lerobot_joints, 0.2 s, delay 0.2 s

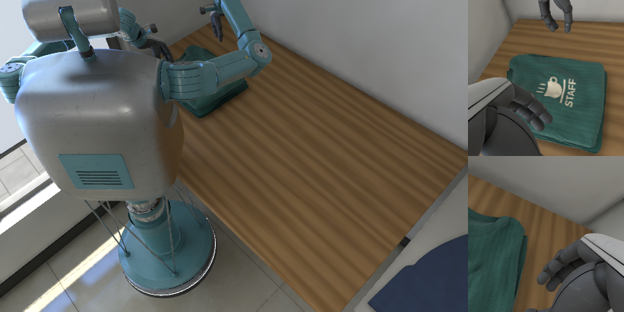R joints 67 42 -41 87 61 -91 11, 565 -284 987, -24 -5 -97, 92 32 -24, 33, tips 15 22 124, 21 70 125, 4 72 125. L joints 86 3 -74 118 63 -95 115, 320 -123 1042, -34 -38 -86, -94 8 34, 50, tips 15 -14 124, 21 -79 125, 4 -79 125. Torso joints 302. Base. Camera -694 -447 1888, 59 7 -80, 4 -100 -6
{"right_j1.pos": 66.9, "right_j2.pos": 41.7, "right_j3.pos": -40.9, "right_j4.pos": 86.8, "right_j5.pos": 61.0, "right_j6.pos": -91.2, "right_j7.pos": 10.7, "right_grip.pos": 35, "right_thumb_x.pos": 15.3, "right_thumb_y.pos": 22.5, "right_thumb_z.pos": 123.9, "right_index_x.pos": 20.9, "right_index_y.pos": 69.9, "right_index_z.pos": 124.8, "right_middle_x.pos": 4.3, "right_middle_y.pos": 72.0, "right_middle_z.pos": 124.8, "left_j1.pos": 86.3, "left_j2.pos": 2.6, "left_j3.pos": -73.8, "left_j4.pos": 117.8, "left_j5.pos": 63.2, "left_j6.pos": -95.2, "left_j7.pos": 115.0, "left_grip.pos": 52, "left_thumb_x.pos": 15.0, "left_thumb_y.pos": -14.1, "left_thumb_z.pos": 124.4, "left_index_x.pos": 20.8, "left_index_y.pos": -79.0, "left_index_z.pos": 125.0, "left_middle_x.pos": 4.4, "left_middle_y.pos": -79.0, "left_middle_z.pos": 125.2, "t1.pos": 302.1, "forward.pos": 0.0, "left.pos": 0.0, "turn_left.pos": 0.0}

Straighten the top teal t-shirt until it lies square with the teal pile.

{"right_j1.pos": 66.8, "right_j2.pos": 34.4, "right_j3.pos": -44.4, "right_j4.pos": 82.8, "right_j5.pos": 49.3, "right_j6.pos": -90.6, "right_j7.pos": 29.0, "right_grip.pos": 40, "right_thumb_x.pos": 15.3, "right_thumb_y.pos": 20.6, "right_thumb_z.pos": 124.5, "right_index_x.pos": 20.9, "right_index_y.pos": 73.5, "right_index_z.pos": 125.3, "right_middle_x.pos": 3.8, "right_middle_y.pos": 73.6, "right_middle_z.pos": 125.3, "left_j1.pos": 86.3, "left_j2.pos": 2.7, "left_j3.pos": -73.8, "left_j4.pos": 117.8, "left_j5.pos": 63.2, "left_j6.pos": -95.2, "left_j7.pos": 115.0, "left_grip.pos": 52, "left_thumb_x.pos": 15.3, "left_thumb_y.pos": -13.9, "left_thumb_z.pos": 124.1, "left_index_x.pos": 20.7, "left_index_y.pos": -79.2, "left_index_z.pos": 125.0, "left_middle_x.pos": 4.4, "left_middle_y.pos": -79.2, "left_middle_z.pos": 125.5, "t1.pos": 302.1, "forward.pos": 0.0, "left.pos": 0.0, "turn_left.pos": 0.0}
